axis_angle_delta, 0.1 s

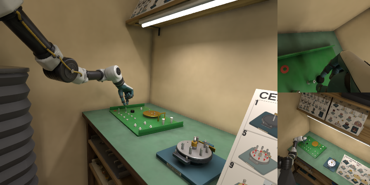R 661 -186 71, 0 -20 -98, 100 0 0, 7, tips 15 31 124, 15 62 125, 6 43 74, -10 40 66, -22 39 59. Base. Camera -162 -671 323, 88 43 -19, 44 -90 4

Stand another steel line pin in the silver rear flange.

position: 0.0 -0.2 -0.6; rotation: 0.53 -0.69 -0.50 0.4; thumb: 0.0 0.1 0.0; index: 0.0 0.0 0.0; middle: 0.0 0.0 0.0; ring: 0.0 0.0 0.0; little: 0.0 0.0 0.0
